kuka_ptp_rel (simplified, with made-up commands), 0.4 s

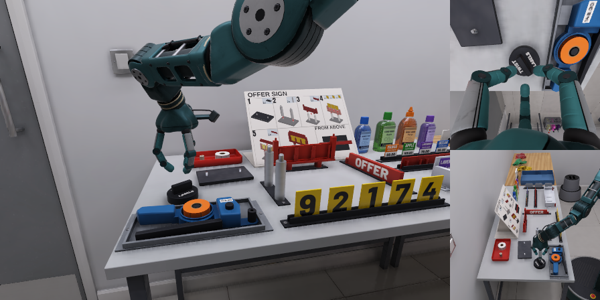R joints -74 45 47 -39 -81 -104, 296 510 92, 0 0 -100, -100 -1 0, 35, tips 0 -26 153, 22 13 152, -23 13 152. Torso joints 729. Base. Camera -137 214 273, 89 36 -27, 36 -93 -3

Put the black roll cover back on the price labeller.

PTP_REL {A1 -0.01, A2 0.06, A3 0.13, A4 0.01, A5 -0.15, A6 -0.11}
GRIP(34.8)
SET_torso({t1 -5.1})
